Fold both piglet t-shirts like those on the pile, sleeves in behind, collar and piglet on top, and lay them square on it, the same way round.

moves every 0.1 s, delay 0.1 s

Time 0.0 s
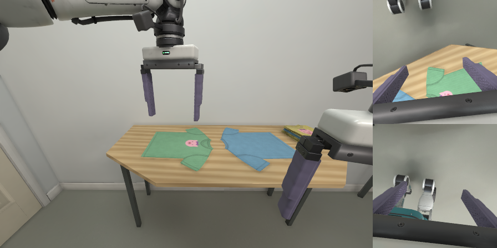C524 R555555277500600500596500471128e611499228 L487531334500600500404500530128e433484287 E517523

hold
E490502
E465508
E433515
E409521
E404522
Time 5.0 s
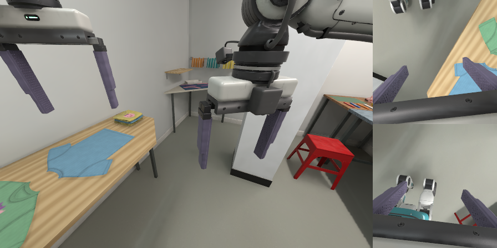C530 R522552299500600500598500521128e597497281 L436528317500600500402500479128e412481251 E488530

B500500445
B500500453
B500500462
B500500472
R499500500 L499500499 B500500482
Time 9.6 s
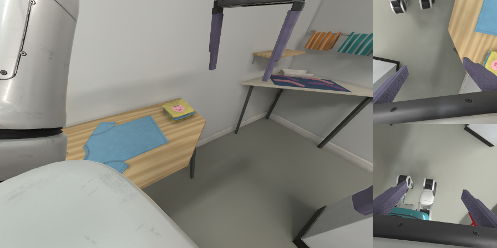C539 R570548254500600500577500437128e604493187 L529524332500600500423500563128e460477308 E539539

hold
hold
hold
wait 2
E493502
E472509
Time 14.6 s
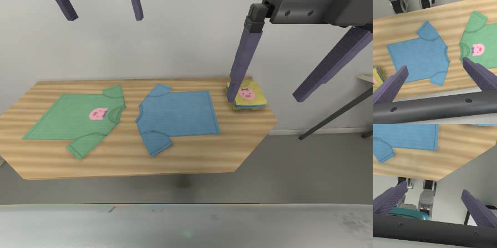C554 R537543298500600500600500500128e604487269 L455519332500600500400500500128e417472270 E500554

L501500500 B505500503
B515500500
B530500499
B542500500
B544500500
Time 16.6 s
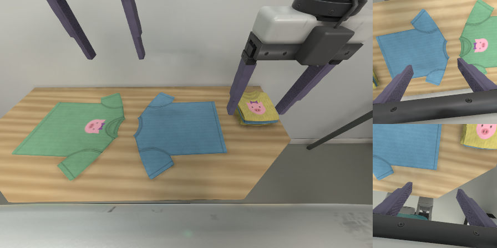C554 R536554298500600500600500501104e606491270 L457536321500600500400500499104e405475268 E500554

R499526501e501506505 L504538476
R499526501500499500492e500505504 L504537477499499500492
R499525501 L504536478
R499524501500500500492 L505535479500500500492e496503501
R499524501 L504533480500500500500e498501501
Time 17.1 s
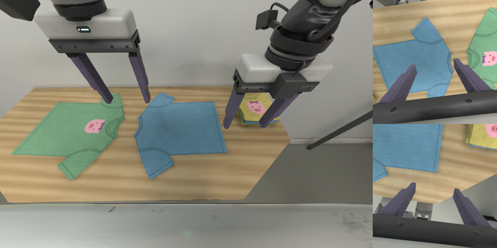C554 R536567298500600500600500502088e606495274 L459556310500600500400500497088e398479267 E500554

R499523501501499501494 L504532481499499500494e500502503
R499522501 L504531482e501503505
R500522501500500500494 L504530483500500500494e502503506
R499522501 L504529483e502505508
R499521501500500500494 L504528483500500499494e499512512
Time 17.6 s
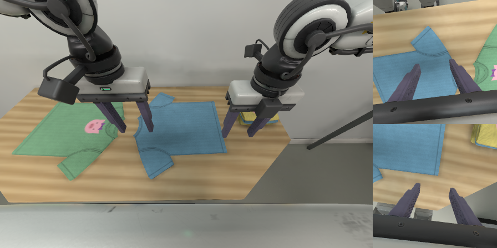C554 R535580299500600500600500503068e606500277 L461574299500600500400500496068e398480269 E500554

R500520502 L504527483e501511512
R500520502500500500494 L504526484500500500494
R499520502 L505525485
R499519502500500500494 L505525486500500500494
R499518501 L504524486e508510514
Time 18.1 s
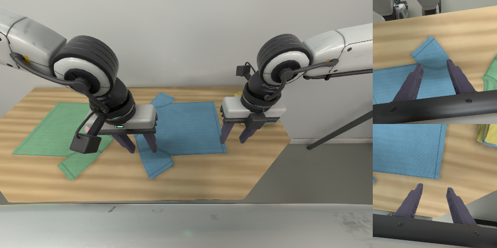C554 R535593300500600500600500503056e604505281 L464591289500600500400500497056e401484275 E500554

R500518502500500500494 L503522487500500500494e505515516
R500518502 L504521487
R499516502 L504519489
R500510501 L503511493
hold
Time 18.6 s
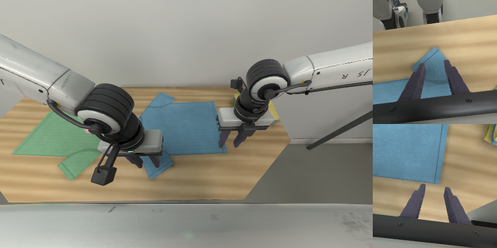C554 R535602301500600499600500503044e603509284 L466602283500600500400500497044e407489283 E500554

hold
hold
R500502501501508500500 L501503500
R500504502500516500497 L501507499
R500505502500518500500e499499501 L501508499
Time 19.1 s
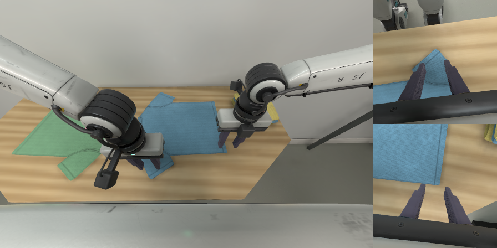C554 R535604301500600500600500498044e603510285 L467604281500600500400500497044e408490284 E500554

R500505502500519500500e498498501 L501508499500500500497
R500504502500519500500 L502507499
R501505502500518500500 L502507500e500509506
R501505502500518500500 L501507500e499509506
R500505502500518500497 L501506499
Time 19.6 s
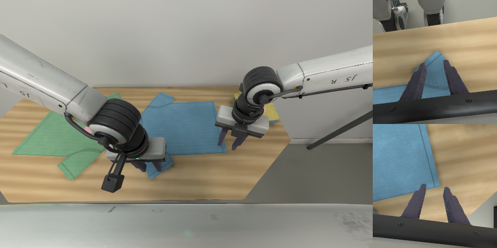C554 R535607302500600500593500463041e602510285 L467608281500600500400500497041e410493287 E500554

R500505502500518500500 L501506499
R500506502500519500500 L501506499
R500505502500519500500 L501506500
R500505501501518500500 L501506500500500500497e498510505
R500506501501518500500 L501506499e497509505
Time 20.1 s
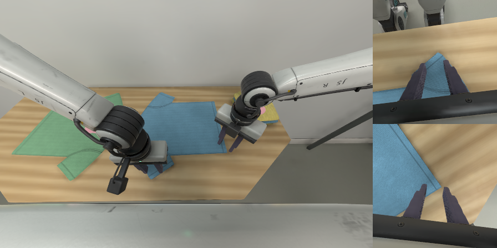C554 R535610303500600500574500433038e601511286 L468612281500600500400500497041e412495289 E500554

R500506501500518500497 L501505500
R500505501500518500500 L501505500e499507504
R500505501500519500500 L500505500e496510504
R500506501500519500500 L500505500e497506503
R500506501500518501497 L500504500
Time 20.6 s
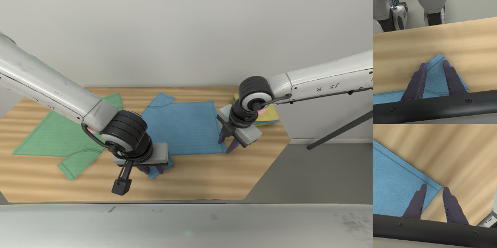C554 R535613304500600500550500413038e600512288 L468615281500600500400500497038e411500292 E500554

R501506500500518501500e500500500 L500504499
R501506500500518500500 L500504499
R500505500500518500500 L500504500e498506502
R499506500500517500500 L500504501e495510503
R500506500500511500500 L500503500e494510503
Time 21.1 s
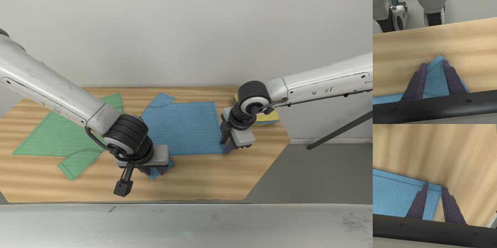C554 R535616304500600500513500401032e600513288 L468617280500600500400500497038e411503293 E500554

R500506500 L500503500500500500497e495509502
hold
R500501500500500500497
R500501500500500500496 L500501500500500500496
R500501500500499500509
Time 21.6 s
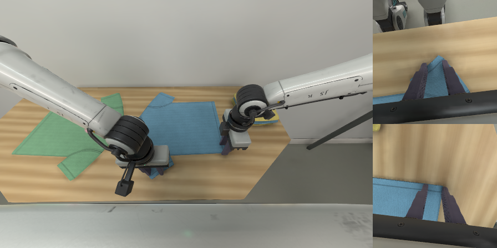C554 R535618304500600500503500400032e599514289 L468618281500600500400500497035e410506294 E500554

L500500500500500500503
hold
hold
hold
hold
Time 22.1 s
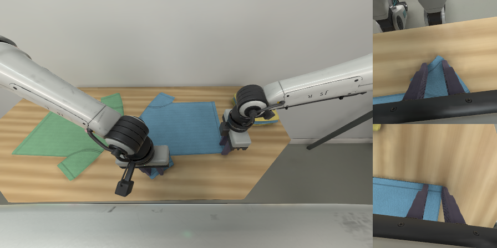C554 R535618304500600500503500400031e599514289 L469618280500600500400500497034e409506294 E500554

hold
hold
R499502501 L500502500
R498503502 L500503500
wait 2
R499502500
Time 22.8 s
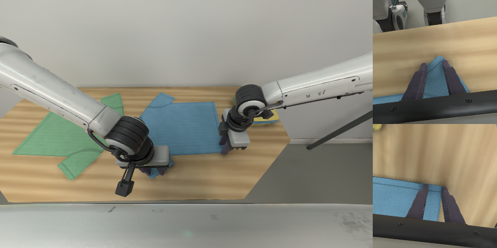C554 R535618305500600500504500400031e598514290 L469618281500600501400500497037e410507294 E500554

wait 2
R500502501500500500496 L500502500499500500495
R500502502500500500492 L500502500499500500490
R500502503
R500502502499500500494 L500502500500500500490
R500502502 L499502500500500500495
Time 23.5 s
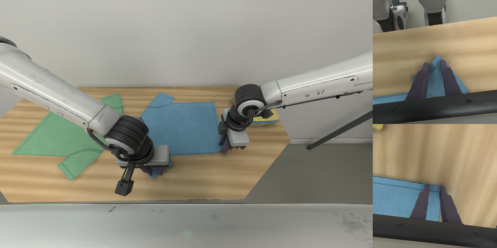C554 R534618305500600501503501400023e598514290 L469618281500600500400500497027e409507294 E500554

R500502502499500500496 L499502500500500500490
R500502503
R500502503500500500497 L499502500500500501497
hold
R500502502500500500497 L499502500500500501496
